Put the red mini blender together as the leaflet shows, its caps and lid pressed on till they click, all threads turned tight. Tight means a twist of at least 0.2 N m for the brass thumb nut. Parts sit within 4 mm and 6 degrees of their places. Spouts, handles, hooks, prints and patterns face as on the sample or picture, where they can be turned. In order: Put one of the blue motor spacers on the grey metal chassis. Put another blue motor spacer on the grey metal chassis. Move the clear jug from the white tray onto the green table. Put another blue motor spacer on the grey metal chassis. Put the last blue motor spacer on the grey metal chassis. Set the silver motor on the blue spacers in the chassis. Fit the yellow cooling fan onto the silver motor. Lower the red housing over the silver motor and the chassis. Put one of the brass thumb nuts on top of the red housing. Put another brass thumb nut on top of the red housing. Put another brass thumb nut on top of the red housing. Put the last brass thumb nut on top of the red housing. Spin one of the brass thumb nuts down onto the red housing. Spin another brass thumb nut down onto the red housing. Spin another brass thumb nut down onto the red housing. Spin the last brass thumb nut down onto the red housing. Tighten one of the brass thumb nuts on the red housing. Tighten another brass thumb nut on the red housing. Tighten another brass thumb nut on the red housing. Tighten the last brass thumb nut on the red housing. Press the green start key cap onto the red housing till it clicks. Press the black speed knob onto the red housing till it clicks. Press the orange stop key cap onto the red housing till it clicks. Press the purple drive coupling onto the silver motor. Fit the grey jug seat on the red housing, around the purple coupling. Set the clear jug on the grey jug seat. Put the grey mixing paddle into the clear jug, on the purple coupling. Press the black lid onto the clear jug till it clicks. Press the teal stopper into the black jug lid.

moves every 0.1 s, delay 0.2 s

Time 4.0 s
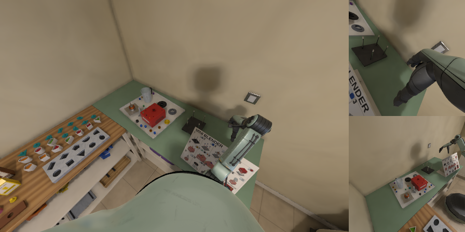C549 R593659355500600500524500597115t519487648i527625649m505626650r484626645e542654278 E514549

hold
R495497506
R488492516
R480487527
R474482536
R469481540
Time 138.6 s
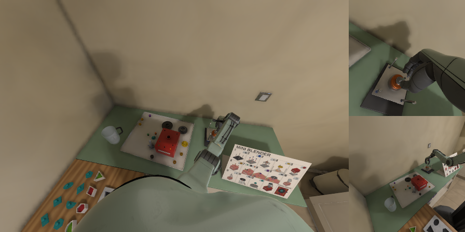C549 R592703390494599491529511595026t519534649i530579650m508579650r487549580e538640297 E471549

R499499499501500499500
R499499499501500498500
R499498499501499498500
R499497499502499499500
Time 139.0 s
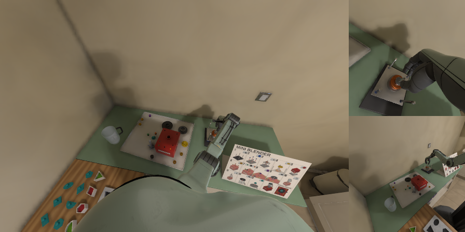C549 R592702390495600493529508595026t519534649i530579650m508579650r487549580e537642296 E471549

hold
R499499499501500499500
R499498500501499498500
R499499499502499499500
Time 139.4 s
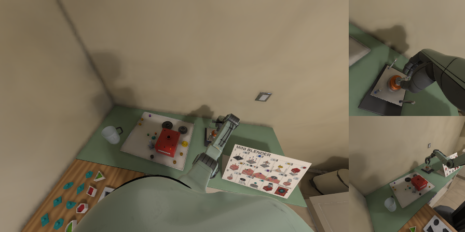C549 R591701390498600495528505596026t519534649i530579650m508579650r487549580e536644294 E471549

R499498499502500499500
R499498499501500499500
R499498500501499499500
R499499500501499499500
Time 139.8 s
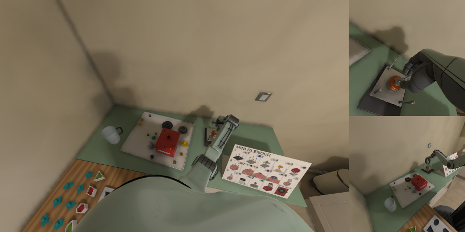C549 R591700390500600497527503596026t519534649i530579650m508579650r487549580e535645293 E471549

R500499499502500498500
R499498499
R499498499501499499500
R499498500501499499500
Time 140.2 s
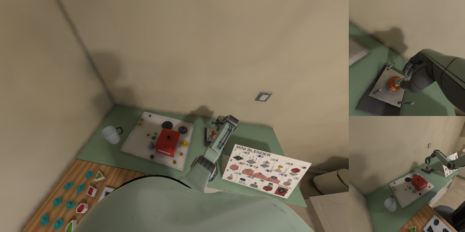C549 R591700390502600499527500596026t519534649i530579650m508579650r487549580e534646292 E471549

R500498499502500499500
R499498499502500499500
R499499499501500499500
hold
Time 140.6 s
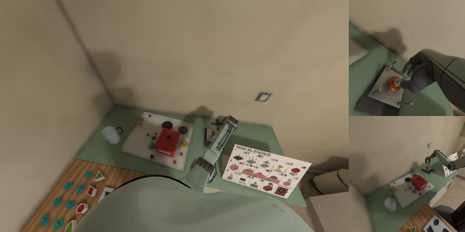C549 R591699389503600502526497597026t519534649i530579650m508579650r487549580e533648290 E471549

hold
hold
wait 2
R500500500
hold
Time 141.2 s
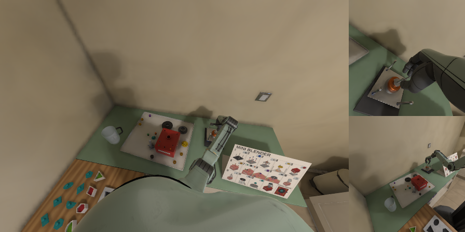C549 R591699389504600503526496597026t519534649i530579650m508579650r487549580e532648290 E471549

hold
R499489500t500499500m500501500
R496479499t500496500i500504500m500504500
R483480495500499500500t500492500i500508500m500508500
R469490491500498500500t500490500i500510500m500510500
R461505489m500507500
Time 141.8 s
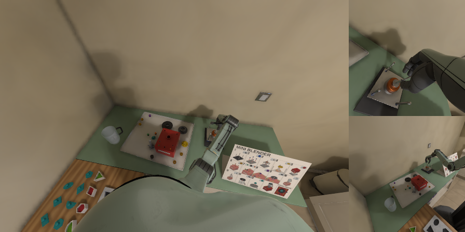C549 R590694389504600503526496596028t519533649i530580650m508580650r487549580e532648290 E471549

R458517488499499501500
R457523488499498501500
R458523489500498501500
R458523489
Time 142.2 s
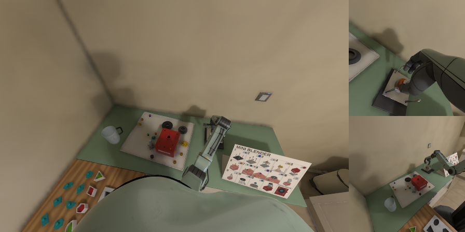C549 R575695385504600503524496597047t519523649i530589650m508590650r487549580e523656283 E471549

R458523488500499501500
R457523488499498501500
R457523488499498502500
R458523489
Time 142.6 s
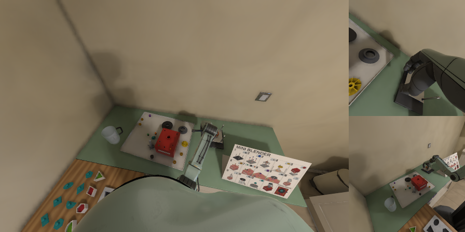C549 R556705380503600503522496597048t519523649i530590650m508590650r487549580e512662273 E471549

R459523489500498501500
R459522489500498501500
R462522489
R474521492500499501500
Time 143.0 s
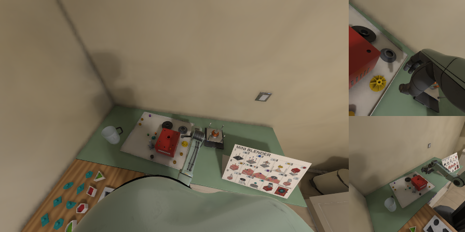C549 R537715375502600502520497598048t519523649i530590650m508590650r487549580e503666263 E471549

R487519496
R496512499
hold
hold
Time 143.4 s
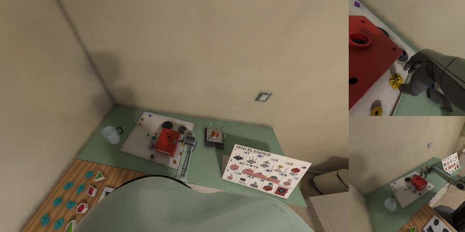C549 R526724371501600502518498598048t519523649i530590650m508590650r487549580e500667257 E471549

R500499500
hold
hold
R500507500500501500500
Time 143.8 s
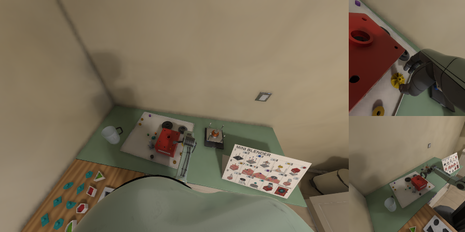C549 R525725371501600502518498598048t519523649i530590650m508590650r487549580e499667257 E471549

R500513500499503500500
R500514500
R500512500
R500511499
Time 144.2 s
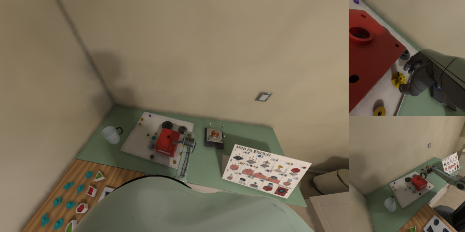C549 R525728371501600501520499598048t519523649i530590650m508590650r487549580e499667257 E471549

R500509500
R500506500
hold
hold
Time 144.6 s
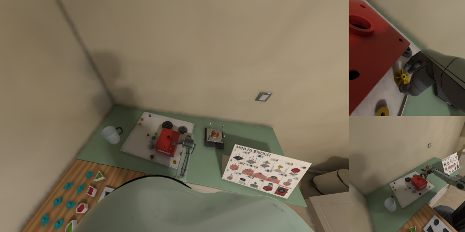C549 R525733371501600501521499598048t519523649i530590650m508590650r487549580e499667258 E471549

Rt500503500i500497500m500498500
Rt500506500i500493500m500495500
Rt500509500i500490500m500492500
Rt500511500i500489499m500490500
Rt500511500i500493499m500489500
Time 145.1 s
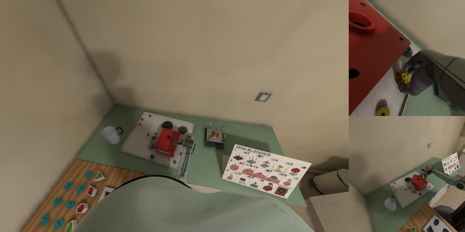C549 R525734371501600501521499598043t519525649i530587650m508588650r487549580e499667258 E471549

Rt501503499m500498499
Rt502515495i499491497m500494496r500500497
Rt503526491i498485496m500489494r500500496
Rt503530490i497484495m500487495
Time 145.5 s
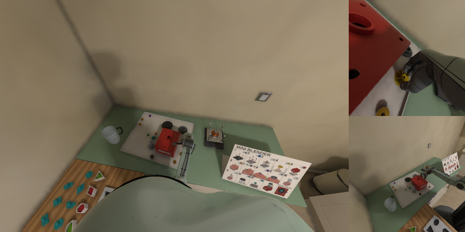C549 R525733371501600501521499598031t519531649i531580650m508581651r487549580e499667258 E471549

Rr500500497
Rr500500497
Rt503527491i498485495m500488495r500500497
R500499500t502522493i498487496m500490496r500501497
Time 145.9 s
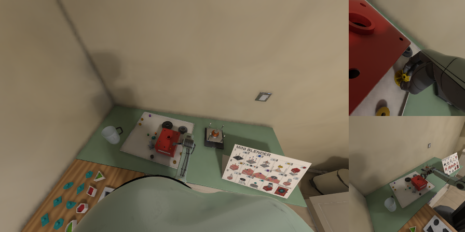C549 R525733371501600501521498598030t519531648i531580650m508581650r487549575e499667258 E471549

R500495500t503525493i498486496m500489496r500501497
R500489500t502521494i498488496m500491496r500501497
R500483500r500501497
R500482500
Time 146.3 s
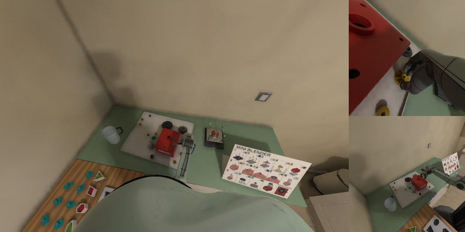C549 R525733371501600501521499598030t519531648i532580650m508581650r487550571e499667257 E471549

R500488500r500501498
hold
hold
hold
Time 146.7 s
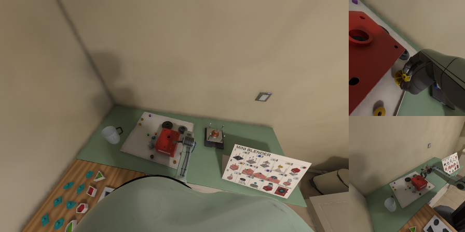C549 R525726371501600501521498598031t519531648i532580650m508581649r487551568e499667257 E471549

R500488500
R501474500
R507463502500501500500t502522494i497487497m499490497r500501500
R515458504500502501500t503525493i497486496m499488496
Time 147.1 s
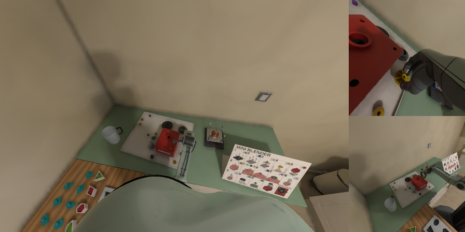C549 R525722371501600501521498598031t519531648i532580650m508581649r487551567e499667257 E471549

R527462507500504501500t503528491i497484495m500487495
R538470510500505500500t503529490i498483494m500486494
R544479512500506500500t502527491i498484495m500488495
R547484513500507501500t502520494i498488496m500491496
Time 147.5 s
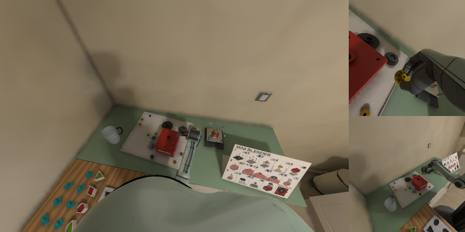C549 R534706373500600502525498597030t520531648i531580650m508581650r487552567e502667261 E471549

R548486512500507500500t502521494i498486496
R548485512500507500500t502524493i498485496m500494498
R547486512500507500500t502527491i498483495m499492497
R547486513501506499500t503528491
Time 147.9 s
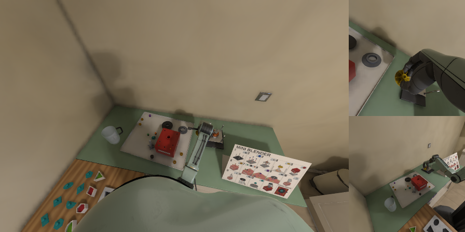C549 R555699379499600502535498594027t520532648i531581650m508576647r487552567e510663272 E471549

R547486513501506499500i497482495
R547485512501507500500
R546485512500507500500
R544488511500506499500
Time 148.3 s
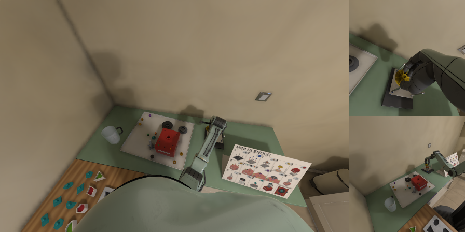C549 R576693385499600503544498590027t520533648i531581650m508576647r487552567e520657282 E471549

R532498508501505499500
R518507504
R506507502
hold
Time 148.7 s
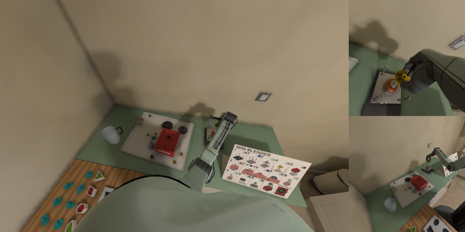C549 R592690389499600503551498586027t520533648i531581651m507576647r487552567e530649290 E471549

hold
R499500499500501500500
hold
R500500500
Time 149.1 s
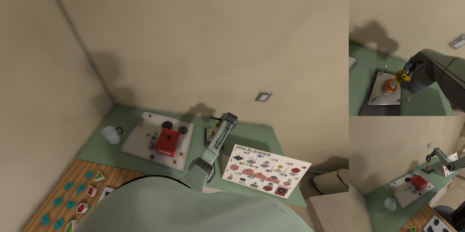C549 R593691389499600503551497586027t520533648i531581651m507576647r487552567e532648291 E471549

R500501500
R498505499
R496510499501499500500
R497514499
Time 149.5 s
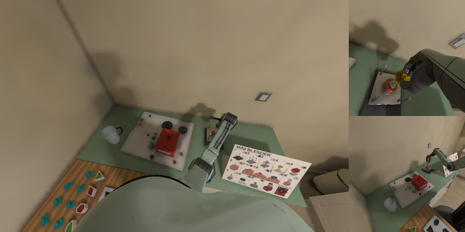C549 R593692389499600503552498586027t520533648i531581651m507576647r487552567e531648291 E471549

R499516499
R500514500
R500510500
R500507500
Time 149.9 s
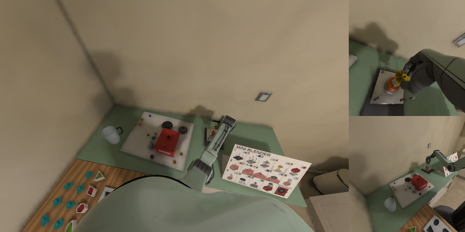C549 R592698389499600504551497586027t520533648i531581651m507576647r487552567e530650289 E471549

R499507499
R499507499
R499511500
R499513500499500501500
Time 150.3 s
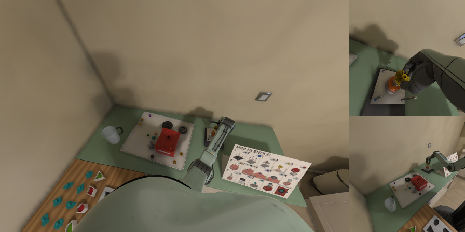C549 R592700389499600505551496586027t520533648i531581651m507576647r487552567e530650290 E471549

R499514500
hold
hold
hold
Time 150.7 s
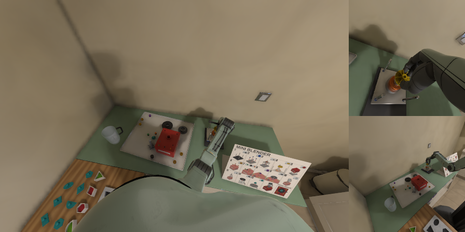C549 R592702389499600504551497586027t520533648i530581651m507576647r487552567e531650290 E471549

R500513500
R500519500
R500521500
R500521500
